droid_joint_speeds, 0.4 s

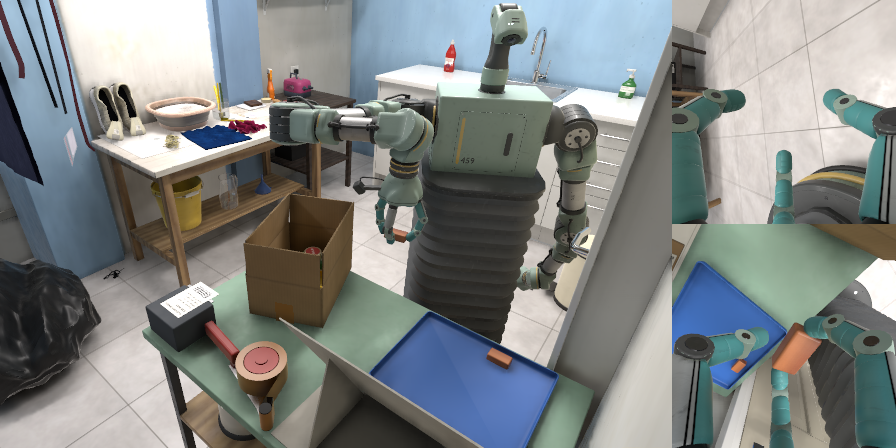R joints 101 50 -88 126 -119 118 55, 390 -221 1038, 0 -3 -100, -95 31 -1, 44, tips 0 -24 143, 31 11 145, -30 12 145. L joints -11 23 -107 32 -83 36 57, -312 293 454, -78 -12 -61, 19 88 -42, 80, tips 0 48 147, 41 -24 146, -42 -24 146. Torso joints 377. Base. Camera 1233 -235 1544, -86 -12 -50, -15 99 1

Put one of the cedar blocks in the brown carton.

[0.42, 0.86, -0.25, 0.13, -0.15, 0.34, -1.15, 0.80, 0.000, 0.000, 0.000, 0.000, 0.000, 0.000, 0.000, 0.000, 0.000, 0.00, 0.00, 0.00, 0.00, 0.00, 0.00, 0.00, 0.44, 0.000, 0.000, 0.000, 0.000, 0.000, 0.000, 0.000, 0.000, 0.000, 0.000, 0.000, 0.000, 0.000]
